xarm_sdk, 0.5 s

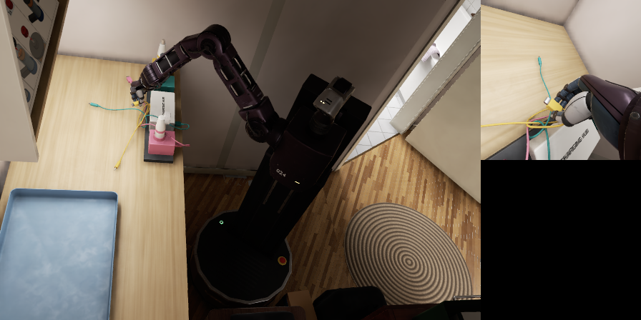R 101 -635 130, 8 15 -99, -41 -90 -17, 13, tips 12 26 104, 20 52 105, 4 51 106, -8 35 47, -18 36 43. Base. Camera 1033 5 1290, -63 -13 -77, -47 85 24
arm.set_servo_cartesian([100.6, -634.7, 129.5, -170.1, -0.5, -24.5])
arm.set_gripper_position(133)
arm.move_thumb(12.4, 26.0, 104.3)
arm.move_index(19.7, 51.6, 105.5)
arm.move_middle(4.2, 50.7, 105.5)
arm.move_ring(-8.2, 35.5, 47.2)
arm.move_little(-18.4, 35.6, 42.6)
base.move(0.0, 0.0, 0.0)

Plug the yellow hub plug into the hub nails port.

arm.set_servo_cartesian([35.0, -623.0, 132.3, -172.9, -3.7, -32.9])
arm.set_gripper_position(6)
arm.move_thumb(14.3, 47.0, 96.3)
arm.move_index(18.2, 41.0, 101.7)
arm.move_middle(4.2, 39.6, 100.4)
arm.move_ring(-8.2, 35.6, 47.0)
arm.move_little(-18.1, 35.7, 42.5)
